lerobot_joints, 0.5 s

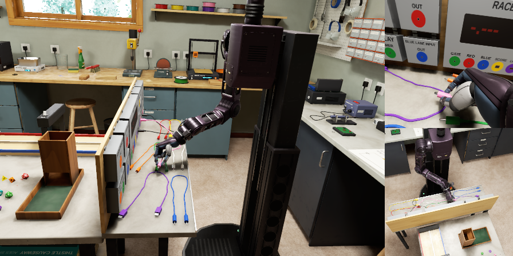R joints -7 10 -43 101 -25 -43 82, 376 60 46, 20 53 -82, 96 -26 7, 2, tips 14 29 104, 13 49 105, 5 36 58, -8 34 52, -18 33 47. Torso joints 788. Base. Camera 356 1063 611, -9 -92 -38, -100 8 6
{"j1.pos": -6.5, "j2.pos": 10.1, "j3.pos": -43.0, "j4.pos": 100.8, "j5.pos": -25.1, "j6.pos": -43.0, "j7.pos": 82.0, "grip.pos": 2, "thumb_x.pos": 14.4, "thumb_y.pos": 28.6, "thumb_z.pos": 104.0, "index_x.pos": 13.2, "index_y.pos": 49.2, "index_z.pos": 105.2, "middle_x.pos": 5.4, "middle_y.pos": 36.5, "middle_z.pos": 58.0, "ring_x.pos": -8.4, "ring_y.pos": 33.8, "ring_z.pos": 51.9, "little_x.pos": -17.5, "little_y.pos": 33.5, "little_z.pos": 46.7, "t1.pos": 788.0, "forward.pos": 0.0, "left.pos": 0.0, "turn_left.pos": 0.0}

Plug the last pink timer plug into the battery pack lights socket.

{"j1.pos": -14.9, "j2.pos": 10.6, "j3.pos": -44.3, "j4.pos": 126.8, "j5.pos": -32.6, "j6.pos": -68.3, "j7.pos": 90.5, "grip.pos": 0, "thumb_x.pos": 16.1, "thumb_y.pos": 39.9, "thumb_z.pos": 100.2, "index_x.pos": 15.2, "index_y.pos": 38.4, "index_z.pos": 101.2, "middle_x.pos": 5.4, "middle_y.pos": 36.5, "middle_z.pos": 54.4, "ring_x.pos": -8.3, "ring_y.pos": 34.2, "ring_z.pos": 48.6, "little_x.pos": -17.6, "little_y.pos": 33.8, "little_z.pos": 44.3, "t1.pos": 788.2, "forward.pos": 0.0, "left.pos": -0.1, "turn_left.pos": 0.0}
